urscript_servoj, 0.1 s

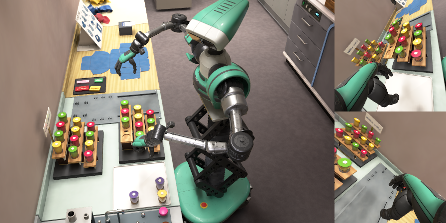R joints 90 87 -79 130 -112 69 -132, 438 -294 253, 0 0 -100, 100 -1 0, 69, tips 15 4 124, 21 89 126, 4 89 125, -13 89 122, -28 89 109. L joints 26 74 -23 113 94 -62 -31, 439 274 166, 0 0 -100, -57 82 0, 51, tips 15 -13 125, 23 -80 126, 6 -80 126, -10 -40 66, -22 -39 59. Torso joints 298. Base. Camera 564 1362 1297, -16 -76 -63, -97 23 -2
servoj([1.5769, 1.5110, -1.3819, 2.2666, -1.9559, 1.2121, -2.3046]) # right
rq_move(71) # right
set_thumb([0.015, 0.004, 0.124]) # right
set_index([0.021, 0.089, 0.126]) # right
set_middle([0.004, 0.089, 0.125]) # right
set_ring([-0.013, 0.089, 0.122]) # right
set_little([-0.028, 0.089, 0.109]) # right
servoj([0.4560, 1.2922, -0.4048, 1.9674, 1.6478, -1.0903, -0.5386]) # left
rq_move(118) # left
set_thumb([0.015, -0.013, 0.125]) # left
set_index([0.023, -0.080, 0.126]) # left
set_middle([0.006, -0.080, 0.126]) # left
set_ring([-0.010, -0.040, 0.066]) # left
set_little([-0.022, -0.039, 0.059]) # left
set_torso([0.298])
set_base([0.000, 0.000, 0.0000])

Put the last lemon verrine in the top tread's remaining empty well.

servoj([1.5766, 1.5099, -1.3822, 2.2659, -1.9573, 1.2127, -2.3045]) # right
rq_move(70) # right
set_middle([0.004, 0.088, 0.125]) # right
set_little([-0.028, 0.091, 0.109]) # right
servoj([0.2715, 1.4538, -0.3356, 1.9034, 1.8528, -0.9846, -0.7618]) # left
set_thumb([0.015, -0.014, 0.125]) # left
set_little([-0.021, -0.039, 0.058]) # left
set_base([0.000, 0.000, -0.0001])
